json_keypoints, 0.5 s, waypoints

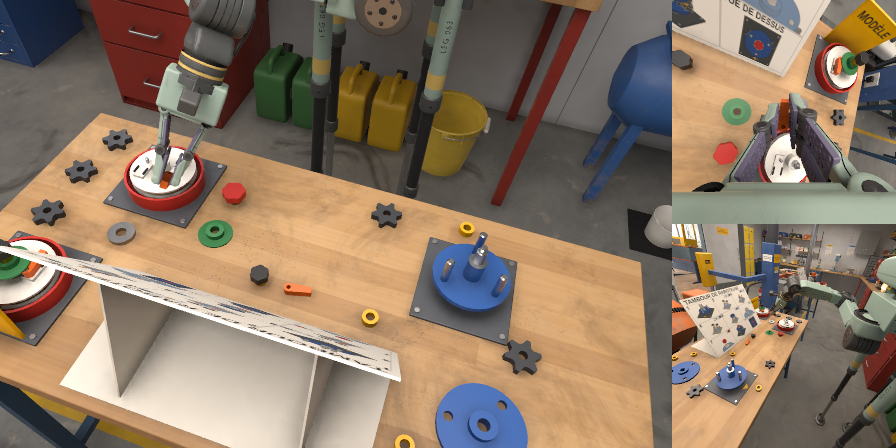R 680 -274 139, 49 -28 -82, 9 -92 37, 12. Camera 1168 23 680, -63 -6 -78, -15 99 5
{"arm": {"points": [621.0, -239.7, 238.1, 678.6, -259.0, 133.4, 681.6, -288.4, 145.3]}}

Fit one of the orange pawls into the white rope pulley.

{"arm": {"points": [606.8, -356.0, 239.1, 613.2, -349.8, 119.0, 611.8, -370.2, 119.6]}}
